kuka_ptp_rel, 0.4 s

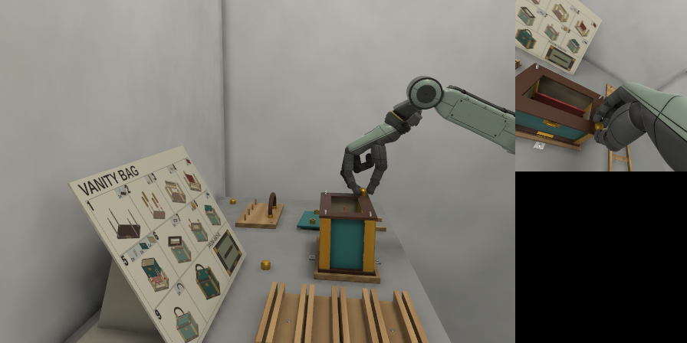R joints 1 15 100 -7 -79 12, 672 -14 154, 0 1 -100, 97 -23 0, 10, tips 14 40 148, 31 69 149, 9 70 150, -13 51 68. Torso joints 758. Base. Camera 746 968 373, 19 -97 -18, -98 -19 -1

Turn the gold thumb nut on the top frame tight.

PTP_REL {A1 0.64, A2 0.05, A3 -0.05, A4 1.96, A5 0.24, A6 -3.30}
GRIP(12.6)
SET_thumb({thumb_x -12.6, thumb_y -25.2, thumb_z 8.1})
SET_index({index_x 2.9, index_y 11.6, index_z 4.1})
SET_middle({middle_x 1.4, middle_y 14.5, middle_z 6.8})
SET_ring({ring_x 0.0, ring_y -2.5, ring_z 0.5})
